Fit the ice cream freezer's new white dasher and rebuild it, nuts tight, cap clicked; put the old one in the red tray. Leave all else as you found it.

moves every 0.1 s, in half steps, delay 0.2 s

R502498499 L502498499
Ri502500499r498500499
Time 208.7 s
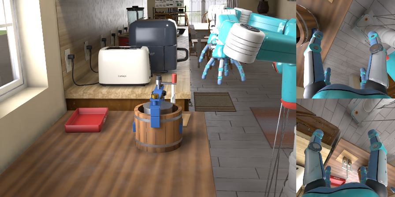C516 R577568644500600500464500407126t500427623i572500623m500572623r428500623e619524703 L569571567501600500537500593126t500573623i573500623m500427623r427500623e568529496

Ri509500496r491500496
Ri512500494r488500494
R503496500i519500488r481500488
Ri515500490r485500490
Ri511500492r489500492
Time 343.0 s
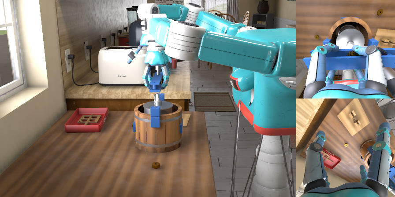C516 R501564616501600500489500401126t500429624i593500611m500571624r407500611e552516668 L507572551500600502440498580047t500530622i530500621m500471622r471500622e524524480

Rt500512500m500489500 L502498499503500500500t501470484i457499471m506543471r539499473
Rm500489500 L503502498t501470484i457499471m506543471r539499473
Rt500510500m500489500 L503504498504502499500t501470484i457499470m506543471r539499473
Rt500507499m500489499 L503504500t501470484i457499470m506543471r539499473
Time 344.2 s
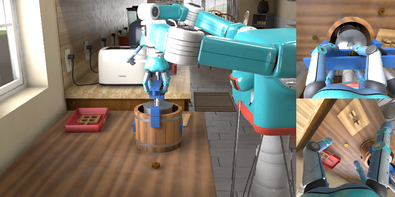C516 R501564616501600500489500401074t500452623i593500612m500540623r405500609e552516668 L506578551501600504440497580047t500530622i530500621m500471622r471500622e524528478

Rt500512500m500496500 L503504500t501470484i457499470m507543471r539499473
Rt500504500 L503504500t501470484i457499471m507543471r539499473
Rt500505498i502500498m500489497r501500500 L503504500t501469484i457499471m507543471r539499473
Rt500505500i504500497m500499500r499500499 L503504500t501469484i457499471m507543471r539499473
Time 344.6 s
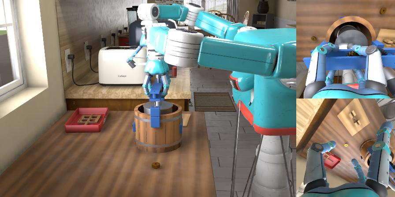C516 R501564616501600500489500401055t500463623i593500612m500531623r405500609e552516668 L507580551501600504440497580047t500530622i530500621m500471622r471500622e524529478

Rt500508499i503500497m500493498r500500499 L503504500t501469484i457499471m507543471r539499473
Rt500503501i504500496m500504502r497500498 L502504499t501470484i457499471m507543471r539499473
Rm500504501r497500497 L502504499t501470484i457499471m507543471r539499473
Ri502500498 L503504500t501469484i457499471m507543471r539499473
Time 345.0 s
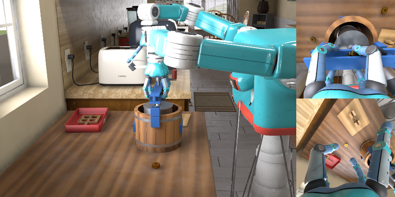C516 R501564616501600500489500401042t500470623i593500611m500526622r406500611e552516668 L507583551501600504440497580047t500530622i530500621m500471622r471500622e523530478

L503504500t501469484i457499471m507543471r539499473
Ri502500498r499500499 L503504500t501469484i457499471m507543471r539499473
Ri502500498 L502504499i457499470m507543471r539499473
Ri502500498 L502504499i457499470m507543471r539499473
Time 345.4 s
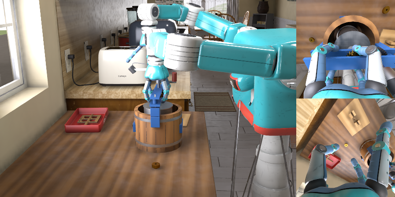C516 R501564616501600500489500401045t500471623i592500612m500529623r404500608e552516668 L507585551501600504440497580047t500530622i530500621m500471622r471500622e523531478

Ri502500498 L503504500m507543471r539499473
L502494499t501469484i457499471m507543472
Lt501469484i457499471m507543472r539499474
Ri504500497 L503494500m507543471r539499473
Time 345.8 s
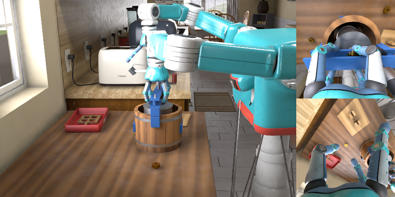C516 R502563616501600500489500401046t500470623i590500614m500530623r404500608e552516668 L507586551500600504440497580047t500530622i530500621m500471622r471500621e523532478

Lm507543471r539499473
L503494500m507543471r539499473
Ri503500497 Lm507543471r539499473
R500496497i503500497 L503498500500500500500t501476489i465499481m503536480r532499482
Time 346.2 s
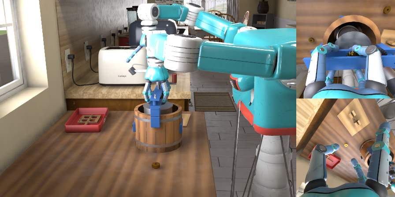C516 R501564616501600500489500401046t500470623i592500613m500530623r404500608e552516668 L507586551501600504440497580047t500530622i530500621m500471622r471500622e523532478

R487496487i503500497 Lt500491497i486500496m502513496r512500496
R470498472 Lt500501500i500500501m500499500r499500500
R451500455 Lt500502500i501500500m500498500r498500500
R440504443 Lt500503500i502500500m500498500r498500500
